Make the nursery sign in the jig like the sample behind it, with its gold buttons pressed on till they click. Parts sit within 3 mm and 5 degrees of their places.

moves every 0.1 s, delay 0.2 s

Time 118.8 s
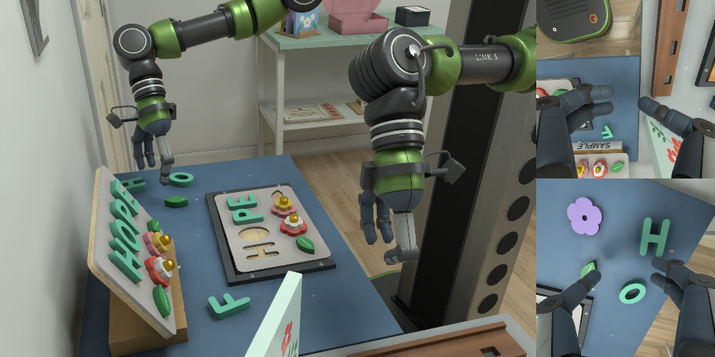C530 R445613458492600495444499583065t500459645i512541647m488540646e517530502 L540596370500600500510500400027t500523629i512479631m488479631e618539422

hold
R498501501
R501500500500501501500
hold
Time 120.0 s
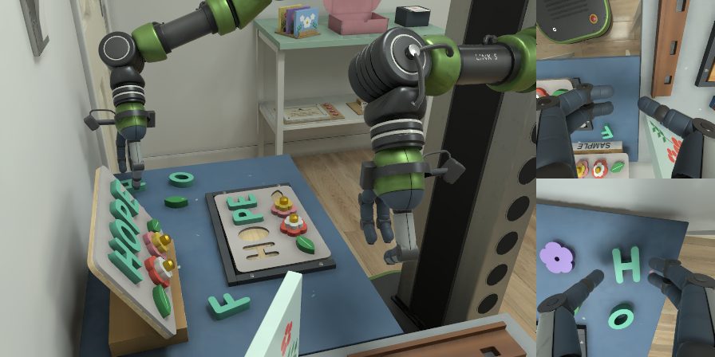C530 R434618461489599495457500590056t500463645i512537647m488536646e507524501 L540596370500600500510500400027t500523629i512479631m488479631e618539422

Rt500504500i500497500m500497500
Rt500500501i500499500m500499500
R501499500
Rt500498500
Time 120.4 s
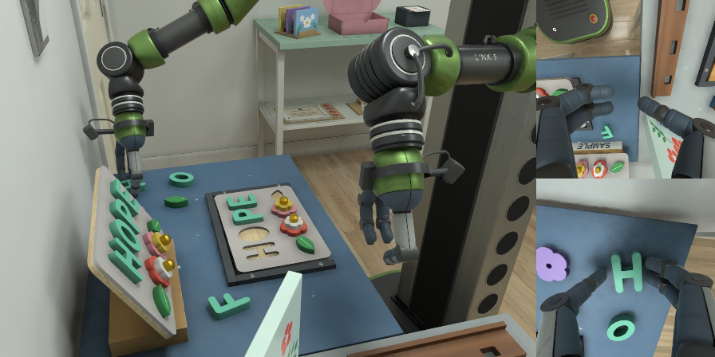C530 R433622460489599495457500590049t500467645i512533647m488533646e503521500 L540596370500600500510500400027t500523629i512479631m488479631e618539422

hold
hold
hold
hold
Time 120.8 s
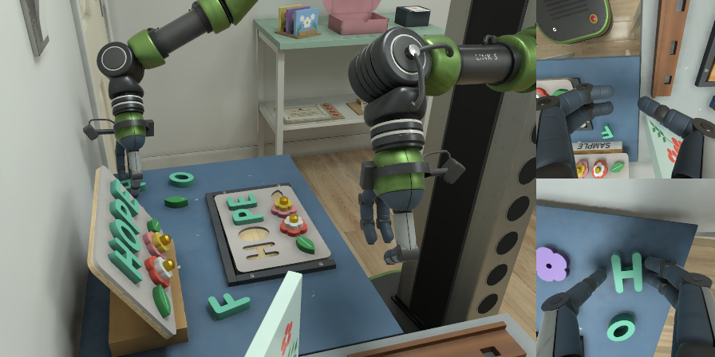C530 R433622460489599495457500590049t500466645i512533647m488533646e502521500 L540596370500600500510500400027t500523629i512479631m488479631e618539422

hold
R502498500
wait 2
R502499501
hold
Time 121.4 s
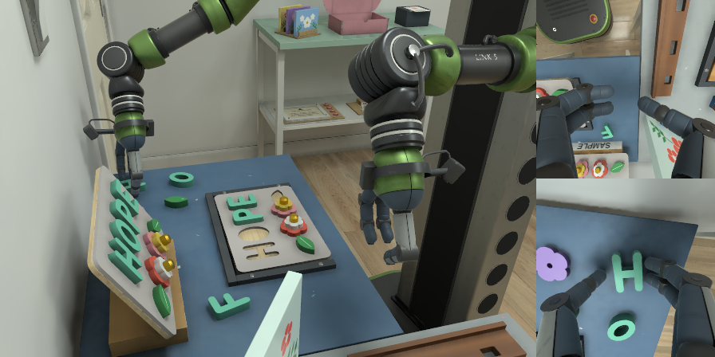C530 R433622460489599495457500590050t500466645i512533647m488533646e503521500 L540596370500600500510500400027t500523629i512479631m488479631e618539422

hold
Rt500504500i500496500m500496500
Rt500505500i500495500m500495500
Rt500505500i500495500
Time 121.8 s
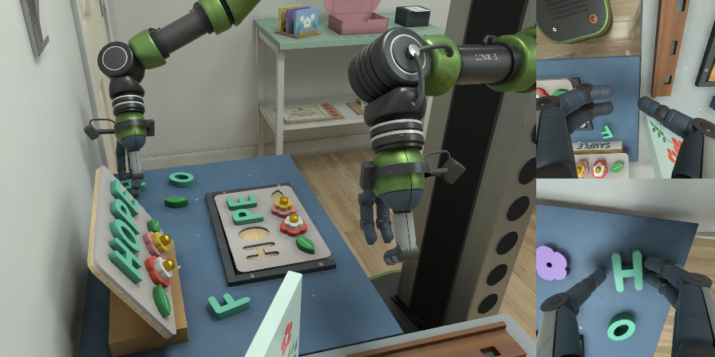C530 R433622460489599495457500590050t500466645i512533647m488533646e503521500 L540596370500600500510500400027t500523629i512479631m488479631e618539422

Rt500505500i500495500m500495500
Rt500505500i500495500m500495500
Rt500505500i500495500m500495500
Rt500502500i500495500m500495500
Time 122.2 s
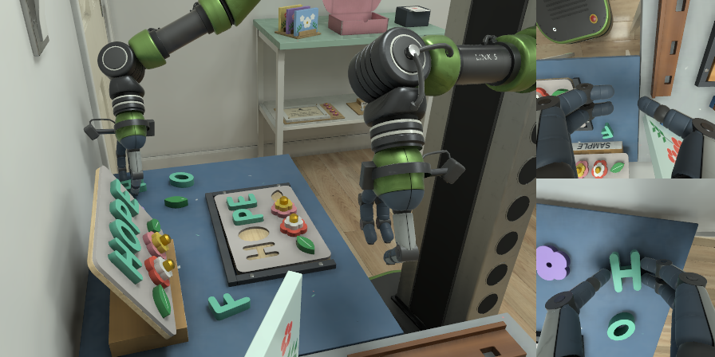C530 R433622460489599495457500590037t500472645i512527647m488527646e503521500 L540596370500600500510500400027t500523629i512479631m488479631e618539422

R501499500t500503499i500498499m500498499
Rt500508497i500495498m500495498
Rt500513495i500491497m500492497
R502497499t500513496i500490497m500491497
R508489496m500490498
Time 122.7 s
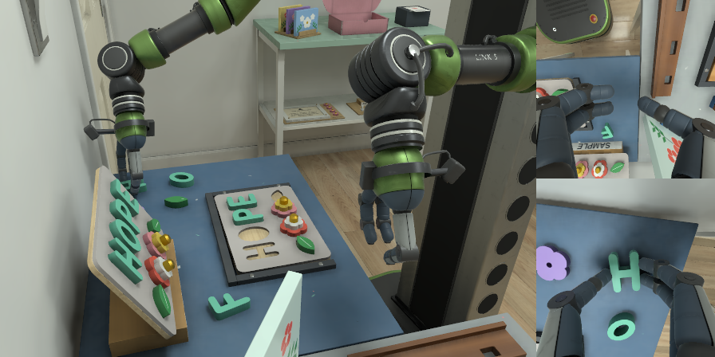C530 R433622460489599495457500590032t500475645i512525646m488525646e503521500 L540596370500600500510500400027t500523629i512479631m488479631e618539422

R516481491t500511497
R531482480500502500500
R543487470500503500500
R552494462500504500500
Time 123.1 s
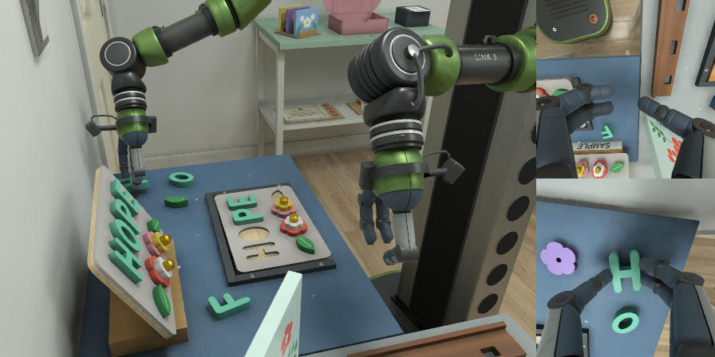C530 R436618458489599495458500591032t500475644i512524646m488525646e508525501 L540596370500600500510500400027t500523629i512479631m488479631e618539422

R554497458499504500500
R554498457499504500500
R554498458499505500500
R554498458500505500500
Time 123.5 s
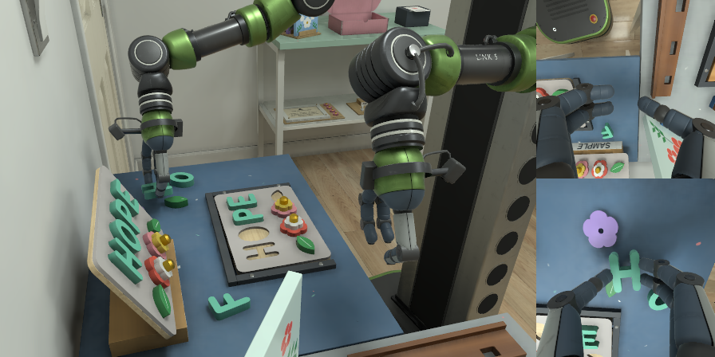C530 R452616446489599496461500592032t500475644i512524646m488525646e523533500 L541596370500600500510500400027t500523629i512479631m488479631e618539422

R555498459500505500500
R555498458499504500500
R555498458499504500500
R554498458499504500500
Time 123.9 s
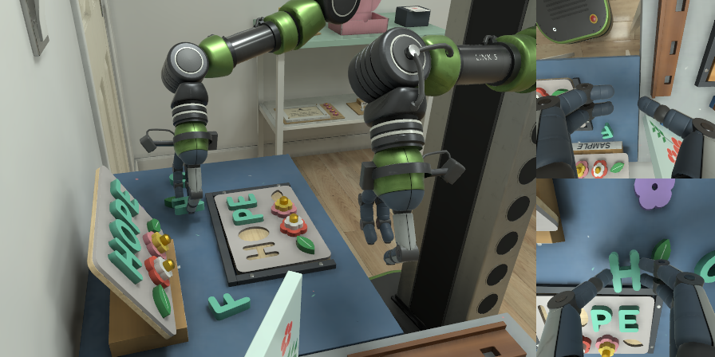C530 R469616432488599497467499594032t500475644i512524646m488525646e535536500 L540596370500600500510500400027t500523629i512479631m488479631e618539422

R554498458499504500500
R554498459499504500500
R552499460499504500500
R543503466
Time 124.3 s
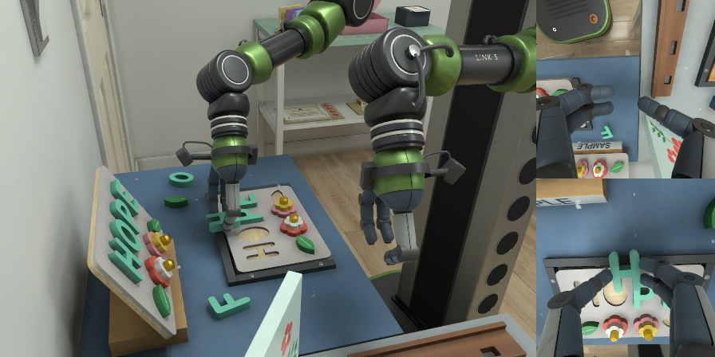C530 R486615417488599497471499596032t500475644i512524646m488525646e542538499 L540596370500600500510500400027t500523629i512479631m488479631e618539422

R532507475500503500500
R519507485
hold
hold
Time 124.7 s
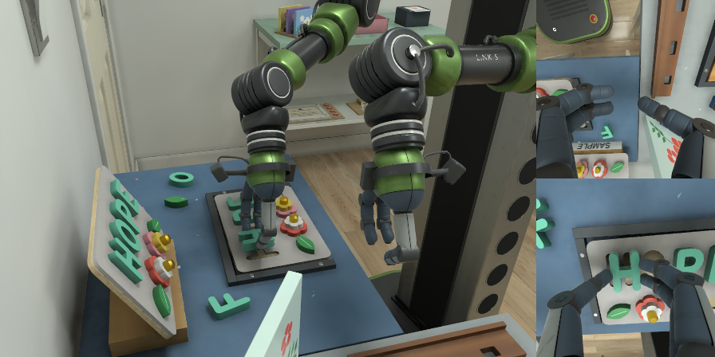C530 R500617406488599497475499597032t500475644i512524646m488525646e545538496 L541596370500600500510500400027t500523629i512479631m488479631e618539422

hold
hold
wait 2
R500500502
R499500502
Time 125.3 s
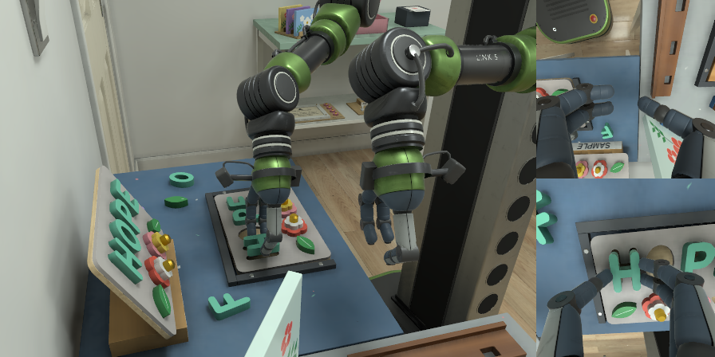C530 R501617405488599497475499597032t500475644i512524646m488525646e546537495 L540596370500600500510500400027t500523629i512479631m488479631e618539422

hold
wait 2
R501500500
R501501499
R501503499
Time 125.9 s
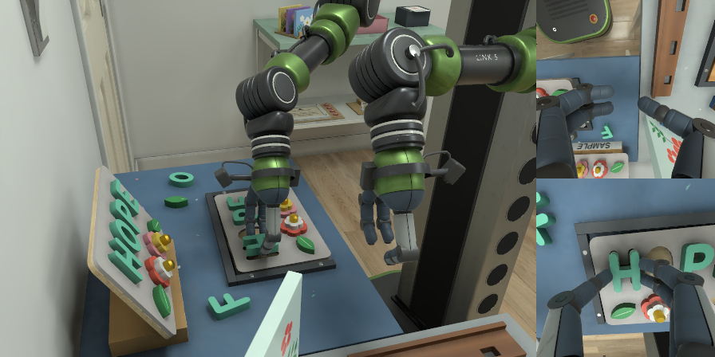C530 R500617406488599497475499597032t500475644i512524646m488525646e546537495 L540596370500600500510500400027t500523629i512479631m488479631e618539422

R501504500
R501505501
R501505501t500510498m500489497
hold
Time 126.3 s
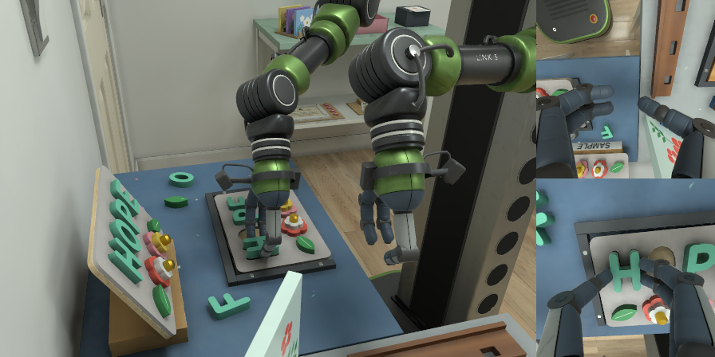C530 R501619405488599498475499597032t500475644i512524646m488525646e545537495 L540596370500600500510500400027t500523629i512479631m488479631e618539422

R501503501
hold
hold
R501501500t500509498i500493498m500493498
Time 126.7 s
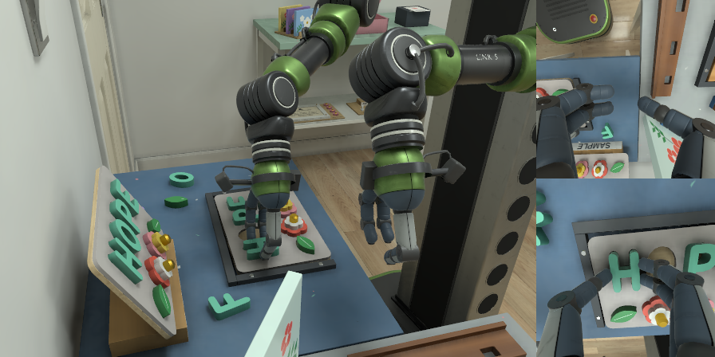C530 R501619405488599498475499597032t500475645i512524646m488524646e545537494 L541596370500600500510500400027t500523629i512479631m488479631e618539422

R501500500t500503499i500498499m500497499
R501499500499500500500t500499500i500501500m500501500
Rt500498500i500502500m500502500
R501497501t500497500i500503500m500503500
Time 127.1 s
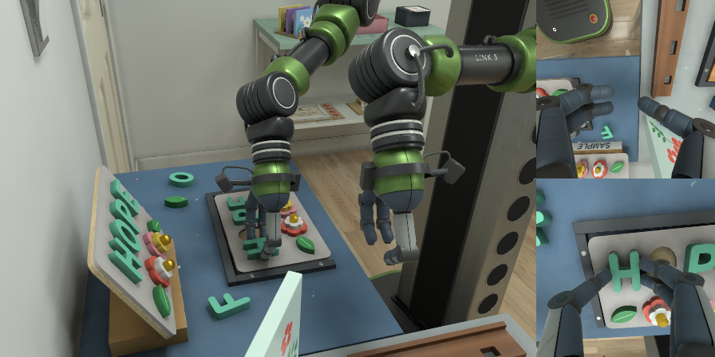C530 R501619405488599498475499597033t500474645i512525646m488525646e545537494 L540596370500600500510500400027t500523629i512479631m488479631e618539422

R500493502t500496500i500504500m500504500
R500482503t500497500
R498471507500501499500t500498500m500502501
R487469517500503498500
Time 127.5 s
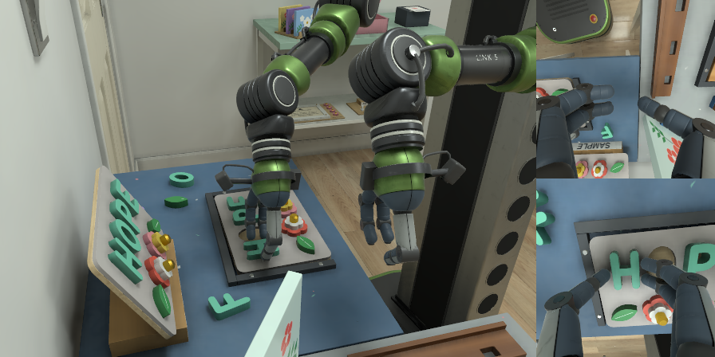C530 R501618405488599497475500597041t500470645i512528646m488528646e545537495 L540596370500600500510500400027t500523629i512479631m488479631e618539422

R474475528500505497500t500499500i500501500
R461487537500506497500m500501500
R454497542500507497500
R451503544501508496500
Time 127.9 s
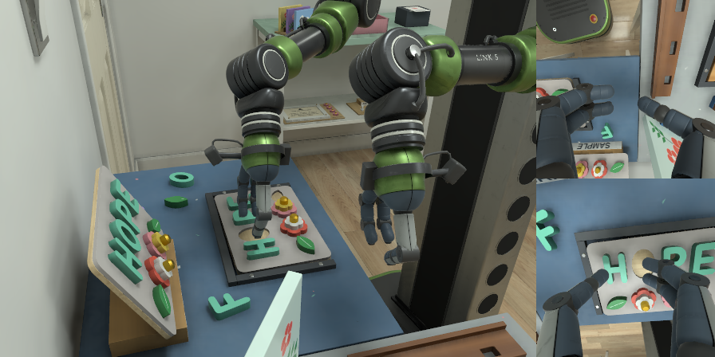C530 R496609411490599497479501598044t500469645i512530646m488530647e546538499 L541596370500600500510500400027t500523629i512479631m488479631e618539422

R450505545501508496500
R450505545501508496500
R450505545501508497500
R451506545501508497500
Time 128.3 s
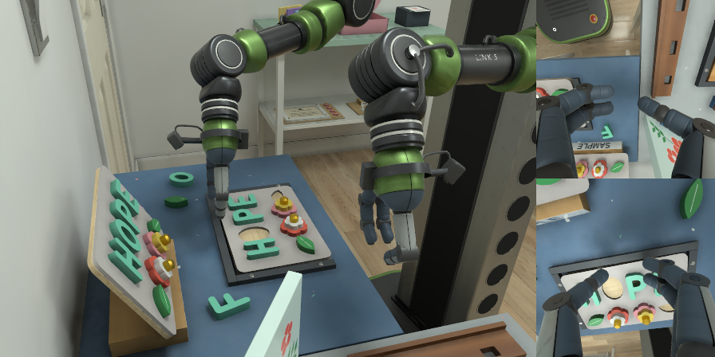C530 R480610425494600498487501599044t500469645i512530646m488531646e543538502 L540596370500600500510500400027t500523629i512479631m488479631e618539422

R452506542501508497500
R460509535501506497500
R471511526501504498500
R484509516
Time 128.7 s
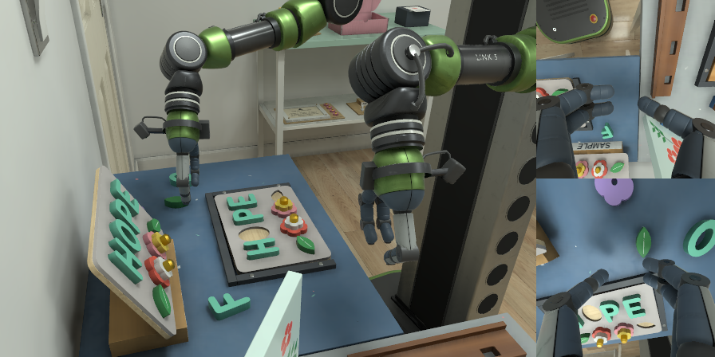C530 R464612440499600499496501600044t500469645i512530646m488531646e537537502 L540596370500600500510500400027t500523629i512479631m488479631e618539422

R493505508
hold
R501500501500501500500
hold
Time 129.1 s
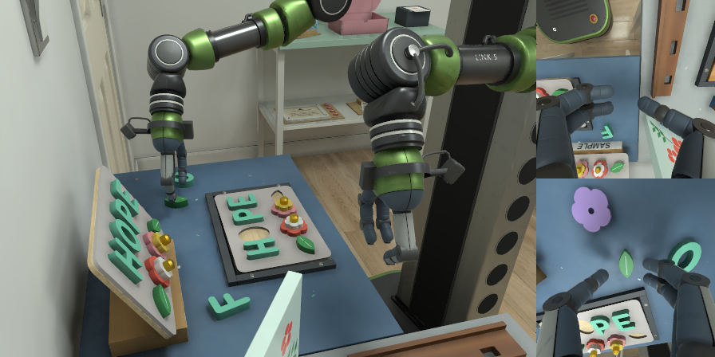C530 R458615445500600500499500600044t500469645i512530646m488531646e532536502 L540596370500600500510500400027t500523629i512479631m488479631e618539422

hold
hold
hold
hold
R501499499
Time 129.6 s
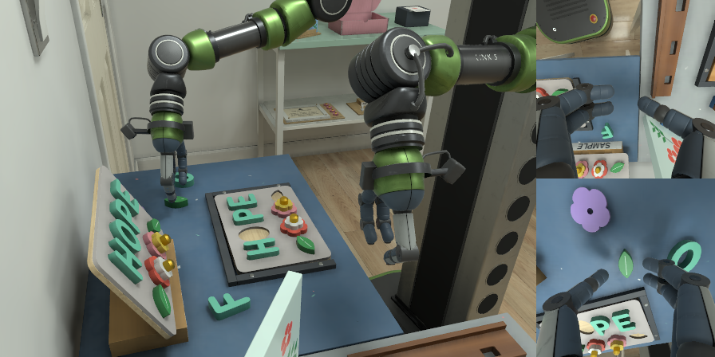C530 R458615445500600500499500600044t500469645i512530646m488531646e532536502 L540596370500600500510500400027t500523629i512479631m488479631e618539422

hold
hold
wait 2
R501507501t500504500i500496500m500495500
R501514501
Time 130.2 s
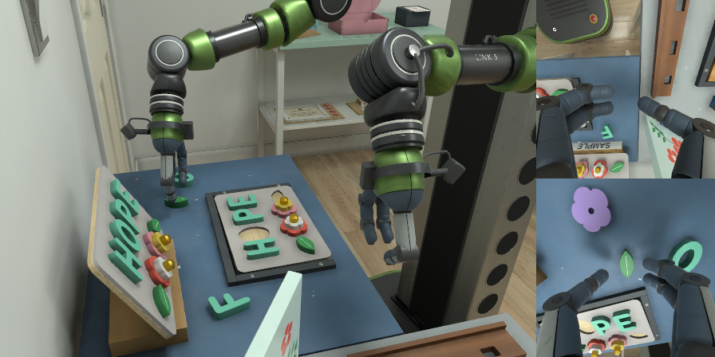C530 R458615445500600500499500600044t500469645i512530646m488531646e531536502 L540596370500600500510500400027t500523629i512479631m488479631e618539422

R502518501t500504500i500496500m500495500
R501516500t500501500i500499500m500499500
R501511500t500506499i500496499m500496499
Rt500501500i500499500m500499500
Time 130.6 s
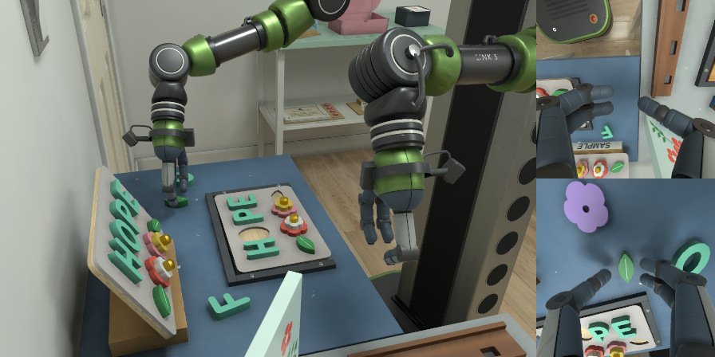C530 R459620445500600500499500600036t500473645i512526646m488526646e530535501 L540596370500600500510500400027t500523629i512479631m488479631e618539422

Rt500505499i500496499m500495499
Rt500501500i500500501m500500501
Rt500504499i500497500m500497500
Rt500498501i500501501m500502501
Rt500503501i500496500m500496500
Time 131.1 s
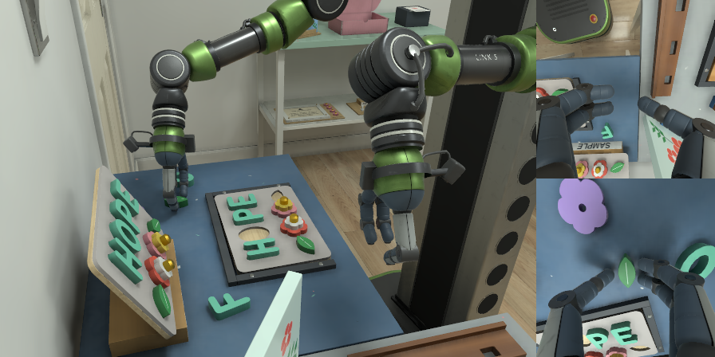C530 R459622445500600500499500600029t500477644i512523646m488523646e530535501 L540596370500600500510500400027t500523629i512479631m488479631e618539422

Ri500496500m500496500
Rt500504500i500495500m500495500
Rt500505500i500496500m500495500
Ri500496500m500495500
Rt500502500i500496500m500495500
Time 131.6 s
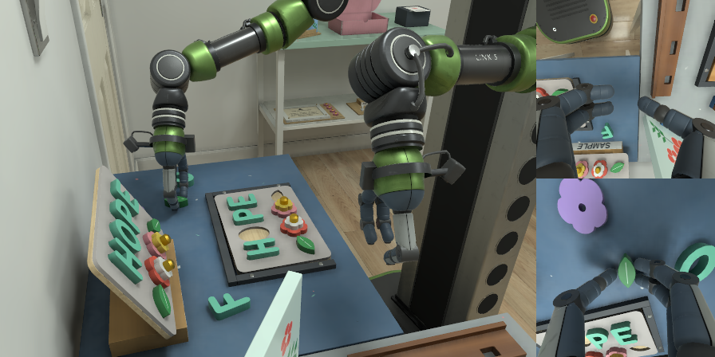C530 R459622445500600500499500600021t500480645i512519646m488518647e530535501 L540596370500600500510500400027t500523629i512479631m488479631e618539422

Rt500502499i500499499m500498499
Rt500507497i500495498m500495498
Rt500512495i500492497m500492497
Rt500513495i500491497m500491496
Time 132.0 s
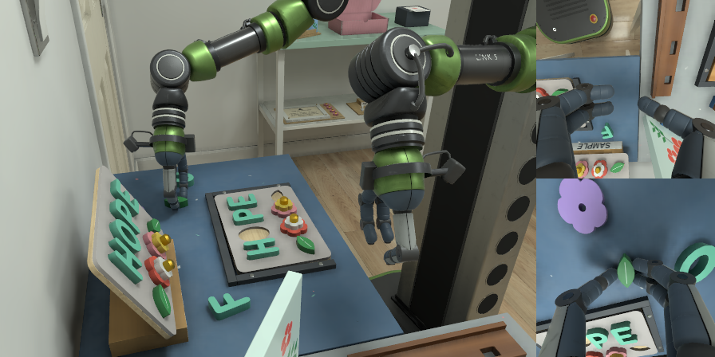C530 R459622445500600500499500600018t500482645i512517646m488516647e530535501 L540596370500600500510500400027t500523629i512479631m488479631e618539422

R503491501500498500500
R508478501500494500500t500511496
R519472502500484500500i500490497
R533478503500472501500
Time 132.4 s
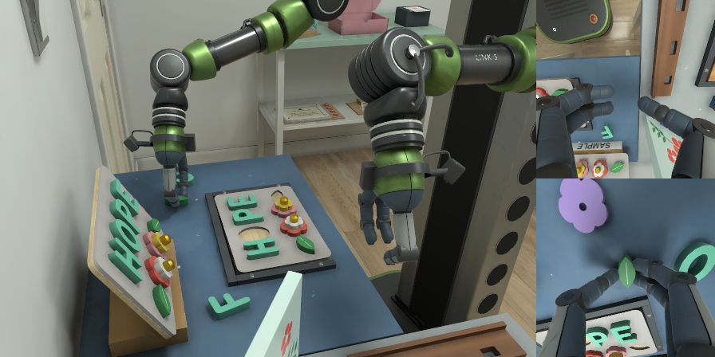C530 R459621445500600500498500600015t500484644i512517646m488516646e530535501 L540596370500600500510500400027t500523629i512479631m488479631e618539422

R545489504500463500500
R551496505500458500500
R553499505500456500500
R554501505500455500500
